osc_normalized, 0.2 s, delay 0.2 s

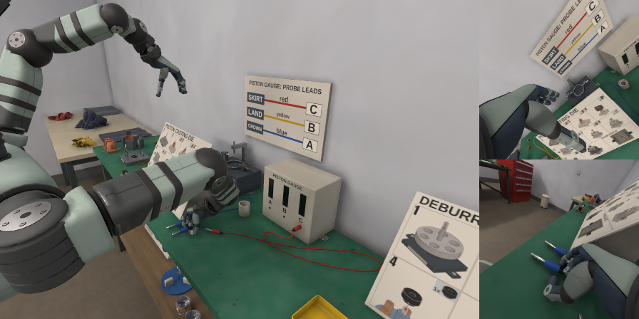R 469 23 -2, -46 7 -88, 16 99 -1, 12, tips 15 22 90, 14 57 91, 5 36 63, -9 34 56. L 542 149 450, 0 0 -100, -100 0 0, 81, tips 13 10 103, 18 -89 104, 3 -89 105, -11 -90 102. Base. Camera 42 -616 570, 68 63 -38, 68 -74 0

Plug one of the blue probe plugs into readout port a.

[-0.006, 0.007, -0.005, 0.000, 0.000, 0.000, 0.76, 0.000, 0.018, 0.000, 0.000, -0.018, 0.000, 0.000, 0.000, 0.000, 0.000, 0.000, 0.000, 0.000, 0.000, 0.000, 0.000, 0.000, 0.000, -1.00, 0.000, 0.000, 0.000, 0.000, 0.000, 0.000, 0.000, 0.000, 0.000, 0.000, 0.000, 0.000, 0.000, 0.000, 0.000]
